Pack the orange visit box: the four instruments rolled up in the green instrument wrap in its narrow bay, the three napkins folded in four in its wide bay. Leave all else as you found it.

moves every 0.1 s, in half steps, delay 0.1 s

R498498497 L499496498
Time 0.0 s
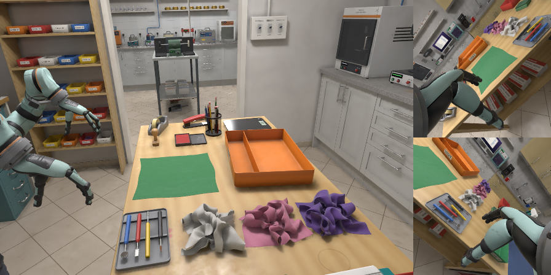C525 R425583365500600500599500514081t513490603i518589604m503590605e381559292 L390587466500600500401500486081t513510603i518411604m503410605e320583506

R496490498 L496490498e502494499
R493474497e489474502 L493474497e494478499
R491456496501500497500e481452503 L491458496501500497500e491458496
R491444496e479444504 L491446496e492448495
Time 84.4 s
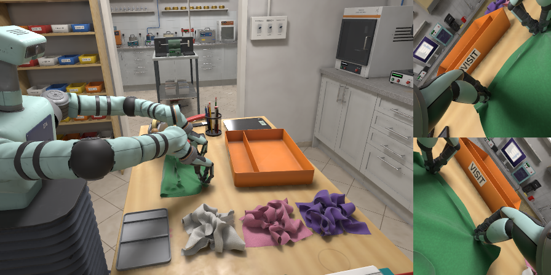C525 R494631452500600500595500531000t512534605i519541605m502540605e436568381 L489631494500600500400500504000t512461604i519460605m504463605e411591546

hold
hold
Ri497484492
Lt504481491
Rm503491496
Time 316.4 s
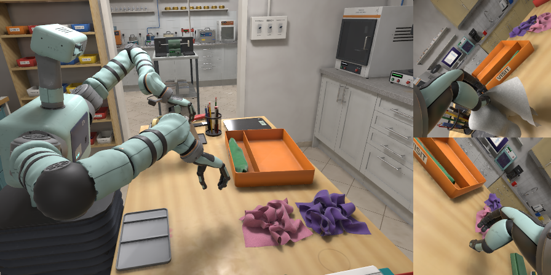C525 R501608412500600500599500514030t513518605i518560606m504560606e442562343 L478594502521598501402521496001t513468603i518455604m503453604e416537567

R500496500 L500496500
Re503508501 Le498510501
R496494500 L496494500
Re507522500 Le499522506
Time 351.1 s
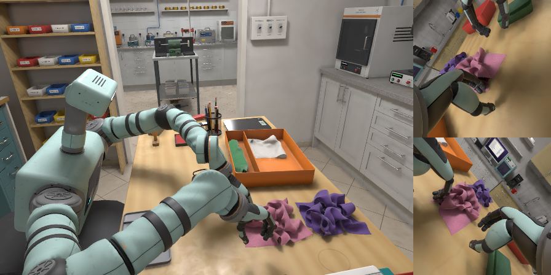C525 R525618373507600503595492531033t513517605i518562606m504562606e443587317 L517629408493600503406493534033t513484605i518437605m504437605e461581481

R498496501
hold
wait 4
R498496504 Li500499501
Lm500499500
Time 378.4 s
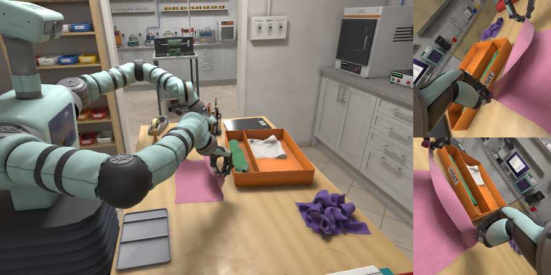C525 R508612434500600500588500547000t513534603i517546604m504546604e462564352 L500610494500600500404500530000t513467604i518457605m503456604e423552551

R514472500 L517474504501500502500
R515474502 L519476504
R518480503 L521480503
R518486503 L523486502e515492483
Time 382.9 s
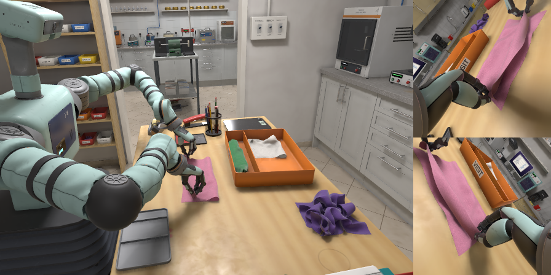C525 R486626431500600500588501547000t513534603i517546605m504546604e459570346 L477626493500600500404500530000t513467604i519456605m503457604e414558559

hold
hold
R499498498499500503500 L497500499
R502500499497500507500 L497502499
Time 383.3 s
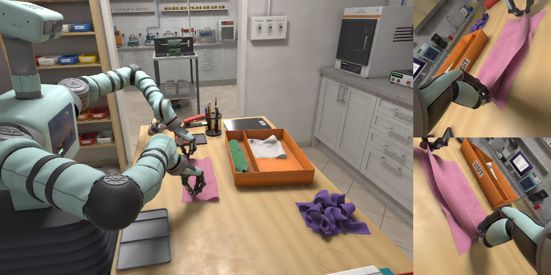C525 R486626431500600500588501547000t513534603i517546605m504546604e459570346 L477626493500600500404500530000t513467604i519456605m503457604e414558559

R502502499493500512500 L498504501
R502504499493502514500 L500506500
R504506500491502515500 L500508500502500499500
R504506500493500514500 L499506498
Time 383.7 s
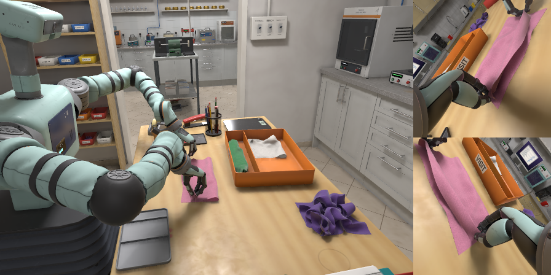C525 R486628430490599495588511546000t513534603i517546605m504546604e460569348 L477628493500600500404500529000t513467604i519456605m503457604e415559559

R502504499493500512500 L497504499
R502502499495500508500 L497502499
R499498498498500504500 L497500499
hold
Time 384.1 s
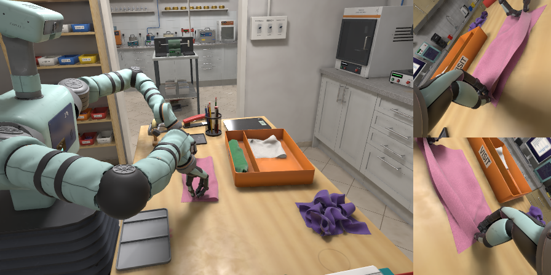C525 R487629431482598491587520546000t513534603i517546605m504546604e461569351 L477629494500600500404500529000t513467604i519456605m503457604e415560558

hold
R499498498
hold
Rt500501499i500499499m500503500 Lt501496498i499502499m500496501
Rt500492501i500507500m500509501 Lt500506500i499492501m500489502
Rt500485502i500513501m500512501 Lt500514500i499485500m500484501
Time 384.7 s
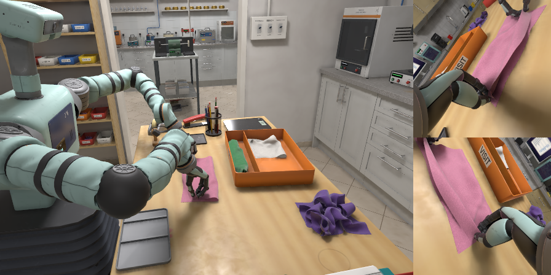C525 R487629431482598490587521545001t513534603i517547604m504548604e461568351 L477630493500600500404500529000t513467604i518455605m503455604e415560558

Rt500486502i500512501m500510501 Lt500515501i500485500
Lt500510501i500491500
hold
Lt500501500
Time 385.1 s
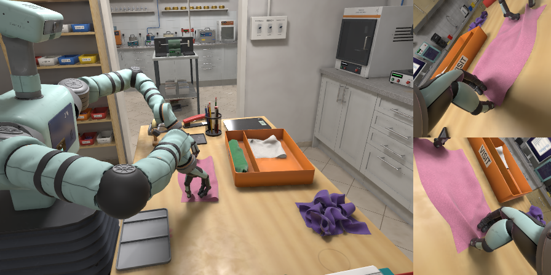C525 R487629430482598490587520545026t513520605i517559605m504559605e461568351 L477630494500600500404500529027t513481605i518441605m503441605e415560559

hold
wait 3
R496488498502502499500 L497490499
R496480498504504495500 L497480499
R495472496505506490500 L497470499499502498500
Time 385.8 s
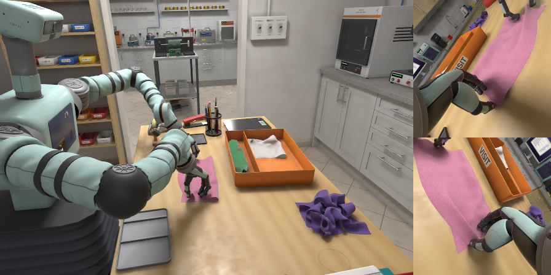C525 R487628430482598491587520545027t513519605i517559605m504559605e461568351 L477629494500600500404500529027t513481604i518440605m503441605e415560559

R492468495504510488500 L499464498499508498500
R490468499504516488500 L503464498500516500500e497472499
R489468502506522487500 L510468496500524500500e501474497
R489470505506524487500 L517470494500528500500e506478494
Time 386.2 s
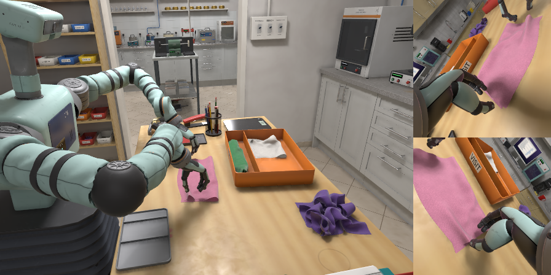C525 R486622430490599495592511538027t513519605i517559605m504559605e461565349 L477623493501600500407501536027t513481604i518440605m503441605e413555559

R487474506504524488500 L521470492500528500500
R487480506502520492500 L518476491500522500500
R489486505501514494500 L513484491500516500500
R492490503502508496500
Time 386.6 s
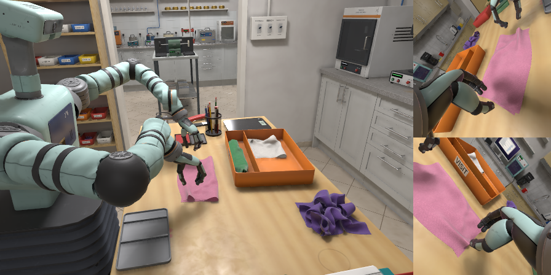C525 R484617432498600500597502522027t513519605i517559605m504559605e462562352 L482617492500600500415500553027t513481604i518440605m503441605e415551558

Re502492506 L501494497
L499496498
hold
Rt500498500i500502500m500502500 L498498497500502500500t500503500i500497500m500497500
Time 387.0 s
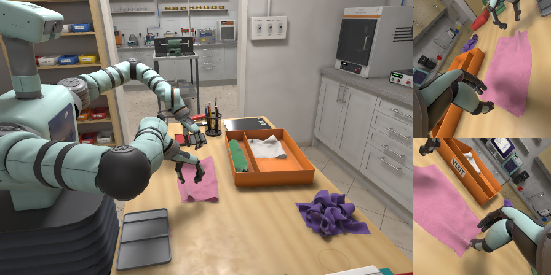C525 R483616432500600501598500519027t513519605i517559605m504559605e462560353 L483616492500600500417500556027t513481604i518440605m503441605e416551557

R496496500502506499500t500492500i500508500m500508500 L502498492500506500500t500508500i500492500m500491500
R489494502504512500500t500487500i500513500m500513500e503488512 L507498486500510500500t500514500i500487500m500486500
R484492505504520500500e506478517 L512498478500516500500t500515500i500486500m500486500
R483492506506526498500t500493500e507474526 L513498473499522498500
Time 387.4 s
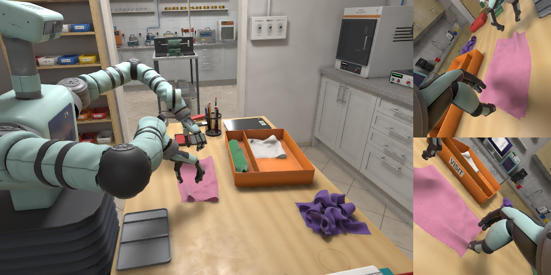C525 R483616432500600502599500516036t513515605i517564605m504564605e462559354 L483616490500600500419500559038t513485605i518435605m503435605e417552556

R481492507509528499500e506472532 L515498471499526498500t500505500
R479492508509528499500e505472535 L515498471500526500500
R479492508509530499500e505474535 L515498471500524500500
R480492510509530499500e505476537 L515498471499524498500
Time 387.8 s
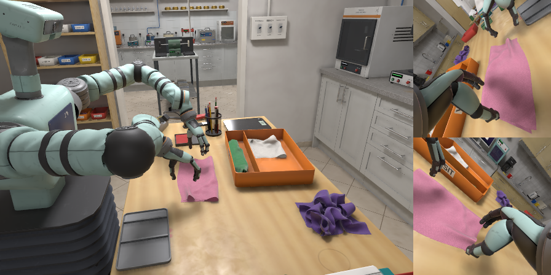C525 R479615435502600508600498494054t513506605i517572605m504573605e464553361 L487617484500600499432501573062t513498605i518424605m503424605e423554552

R482492509509528499500e502474537 L513500473499526498500
R482492509508528497500e502476537 L510502475500526500500
R480494510508528497500e501478539 L509500473500524500500
R480496510507528500500e500480540 L509500473499524498500
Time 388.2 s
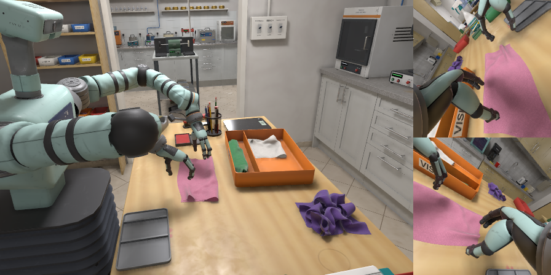C525 R476614437505599514597498474054t513506605i517573605m504573605e464547369 L490617479500600499445501584062t513498605i518423605m503424605e428558548

R481494512509528499500e498482542 L508500476499522498500
R481496512508528497500e496480545 L507502477500520500500
R481496512506528494500e495480548 L505502475500518500500
R481494512506528491500e493482552 L504502473502516499500
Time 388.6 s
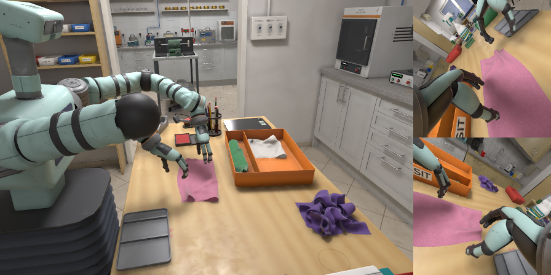C525 R472614440511598519587500451054t513506605i517573605m504573605e464542378 L493618473500600498463501593062t513498605i518423605m503424605e432562543

R480498513507528493500e492486550 L504508473500514500500
R481496515507528493500e491486549 L507506474499514498500
R484496515507528493500e489492550 L505506475501514497500
R482498516507528493500e491500546 L504508476500514500500
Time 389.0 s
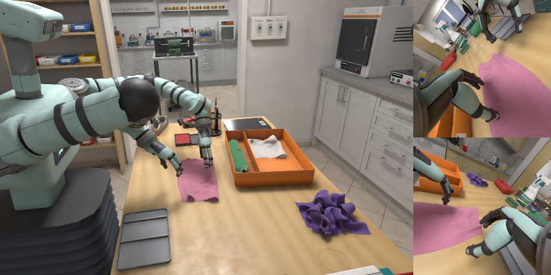C525 R468613443521596520575498434054t513506605i517573605m504573605e462538389 L495620468500600498474502597062t513498605i518423605m503424605e436565538

R482496516507528493500 L504508476500514500500
R484496515506528491500 L502510477500514500500
R484498515506528491500 L503512482500514500500
R484498515507528493500 L501512487500516500500
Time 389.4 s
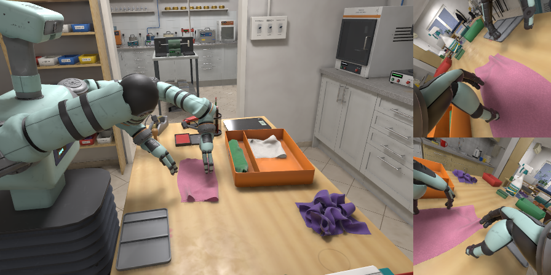C525 R465613447531593520558498419054t513506605i517573605m504573605e460538399 L496622463500600498485502599062t513498605i518423605m503424605e440568533

R483498514507528493500 L501512490501514497500
R483498514506528491500e486502537 L500514493501512497500
R484498512505528490500e483498540 L498518497500508500500
R486500511504526491500e487510535 L496522498
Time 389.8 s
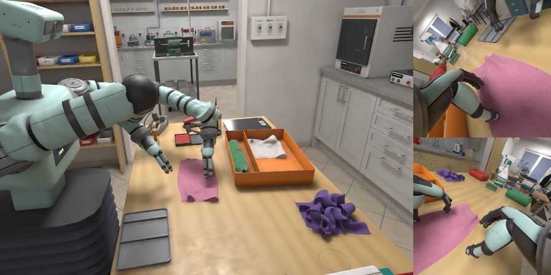C525 R462613451540590516539499408054t513506605i517573605m504573605e458540407 L497626461500600498496502600062t513498605i518423605m503424605e441572529

R488500510503520493500 L498520497
R492500505503514493500 L499514498
R496500500502508496500
R496498498 L497502499
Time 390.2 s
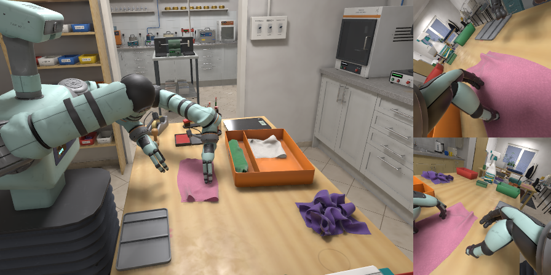C525 R460613453547587512525499403054t513506605i517573605m504573605e455541413 L497630461500600498497502600062t513498605i518423605m503424605e441575528

hold
R499496498500500500500
Lt500498500i500502500m500503500
Lt500492500i500508500m500509500
R499498498 Lt500499500i500501500m500501500
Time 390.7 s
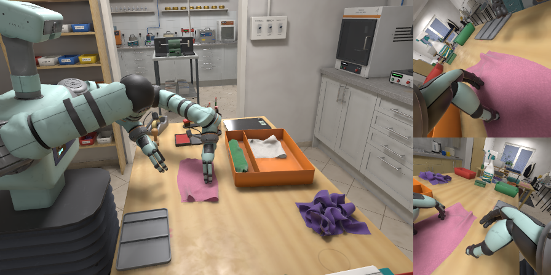C525 R460613453549587511523500403054t513506605i517573605m504573605e455541414 L497631461500600499497501600062t513498605i518424605m503424605e442575527

Lt500493500i500503500m500501500
Lt501486500i500506500m500503500
Lt501483499i500509500m500505500
L498502497i500508500m500505500
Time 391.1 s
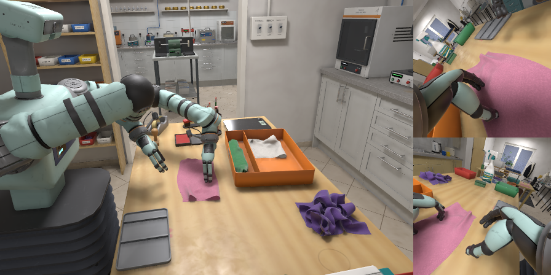C525 R460613453549587511523500403054t513506605i517573605m504573605e455541414 L497631461500600499497501600053t513494605i518429606m503428605e442575528

Lt501486498i500508499m500507499
Lt501489498i500509498m500508499
Lt500494499i500506499
Lt500499500m500504500
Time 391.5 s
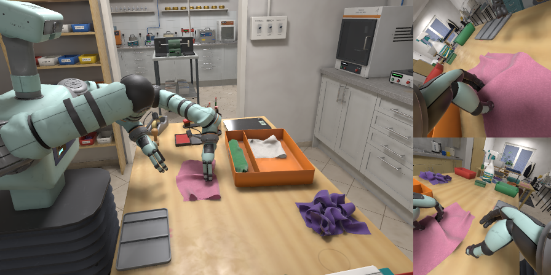C525 R460613453548587511523500403054t513506605i517573605m504573605e455541414 L497631461500600498497502600031t513479603i518437605m503435604e442575527

Lt499502501m500502501
Li500500501
Lt499503501
Lt500498500i500503500m500503500
Lt500494499i500505499m500504499
Lt500493499i500505499m500504499
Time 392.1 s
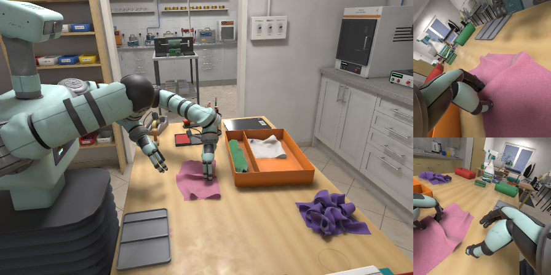C525 R460613453549587511523500403054t513506605i517573605m504573605e455541414 L497631461500600498497502600023t513477603i518442605m503441605e441575528

Lt500493499i500505499m500503500
Lm500503500
Lt500496499i500504499m500503500
Lt500497499i500504499
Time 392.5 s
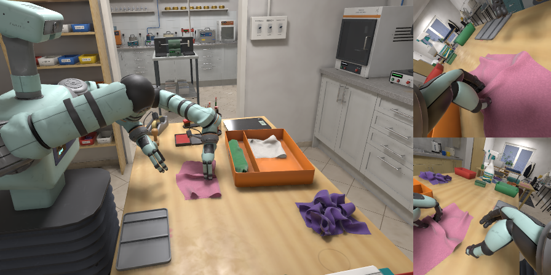C525 R460613453548587511523500403054t513506605i517573605m504573605e455541414 L497631461500600498497502600012t513470602i518446604m503445604e441575528

Lm500502500
Lt500498500i500503500m500502500
R499498498 Lt500498500
Li500502500m500502500
Lt500497499i499503499m500502500
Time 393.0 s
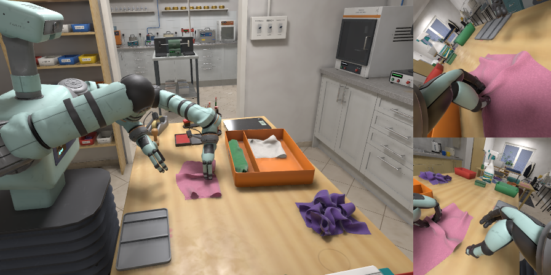C525 R460613453549587511523500403054t513506605i517573605m504573605e455541414 L497631461500600498497502600006t513468602i518450604m503448604e441575528

Lt500494499i499505499m500503500
L497498499
Lt500494498m500503499
Lt500494498i500505498m500503499
Li500506498m500503499
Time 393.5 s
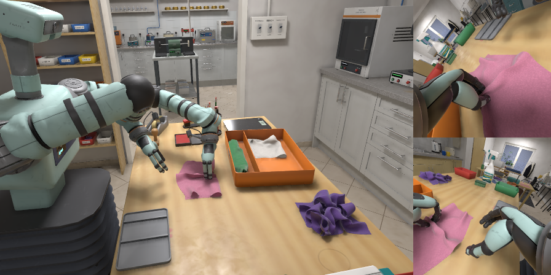C525 R460613453548587511523500403054t513506605i517573605m504573605e455541414 L497631461500600498497502600002t514466602i517451604m503450604e441575528

hold
hold
Lt500494498
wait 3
L499490498501500502500
L499482498502500506500
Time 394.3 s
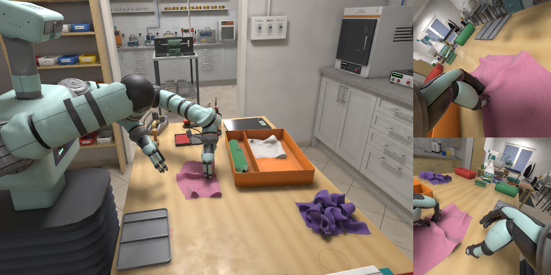C525 R460613453548587511523500403054t513506605i517573605m504573605e455541414 L497631461500600498497502600001t514465602i517452604m503451604e441575528

L499472498502502511500m500503500
L501466497501502516500
L502462496500504519500t500493498
L502464496500504519500i500505499m500503499
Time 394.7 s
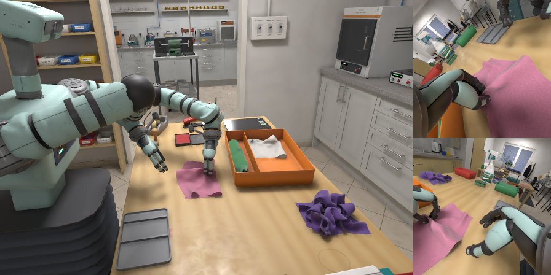C525 R460613453549587511523500403054t513506605i517573605m504573605e455541414 L497626461492600499498501600001t514465602i517453604m503452605e443572525

L501472497502502515500i500506499
L501478497502502511500t500492497e509502473
Li500507498m501504499
L497494499
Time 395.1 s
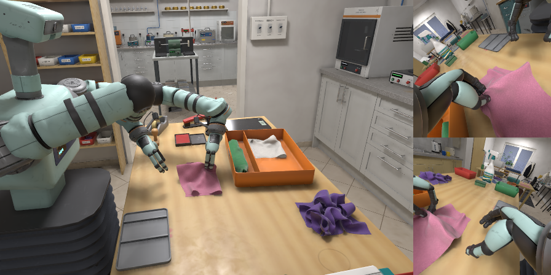C525 R460613453548587511523500403054t513506605i517573605m504573605e455541414 L497620461480598500500500600000t514466603i517453605m503453605e446570519

Lt500491497
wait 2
Lt500490496i499507497m500504498
hold
L498500497
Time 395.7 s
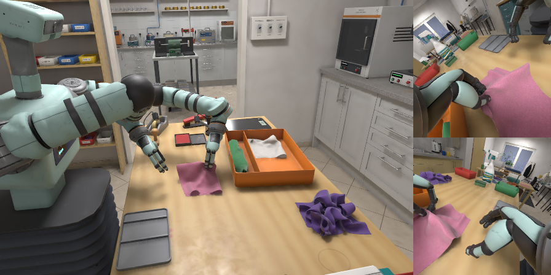C525 R460613453548587511523500403054t513506605i517573605m504573605e455541414 L497620461480598500500500600000t514466603i517453605m504453605e446571519

hold
hold
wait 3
R505498508500504500500
R514500522500508500500
